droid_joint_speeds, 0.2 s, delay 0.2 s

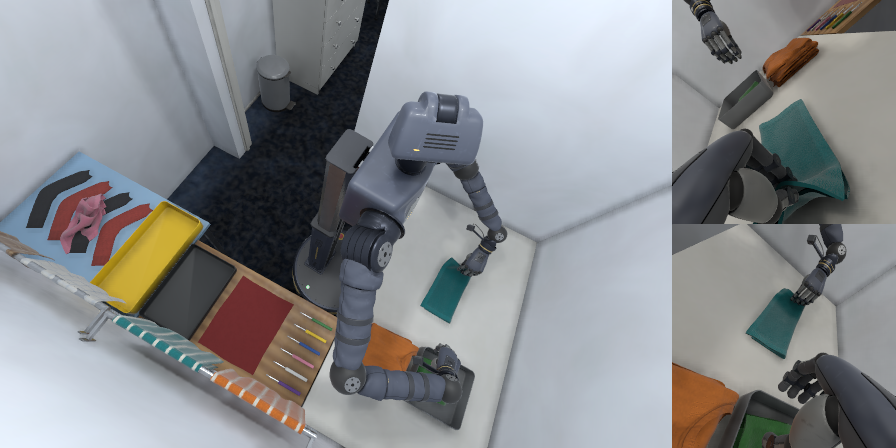R joints 35 55 -52 88 91 -60 -70, 488 -284 961, 7 -9 -99, 11 99 -8, 49, tips 15 15 124, 21 79 125, 4 78 125, -12 79 122, -28 81 109. L joints 34 29 -57 58 100 -58 -92, 493 144 839, 0 -15 -99, 0 99 -15, 0, tips 16 -37 124, 21 -50 126, 4 -46 125, -12 -47 121, -28 -49 109. Torso joints 889. Base. Camera 48 -497 2085, -10 38 -92, 85 51 12

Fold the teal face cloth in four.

[0.00, 0.00, 0.00, 0.00, 0.00, 0.00, 0.00, 0.49, 0.000, 0.000, 0.000, 0.000, 0.000, 0.000, 0.000, 0.000, 0.000, 0.000, 0.000, 0.000, 0.000, 0.000, 0.000, 0.01, 0.04, -0.03, 0.12, -0.07, 0.02, 0.13, 1.00, 0.000, 0.000, 0.000, 0.000, 0.000, 0.000, 0.000, 0.000, 0.000, 0.000, 0.000, 0.000, 0.000, 0.000, 0.000, 0.000, 0.000, 0.000, 0.00]
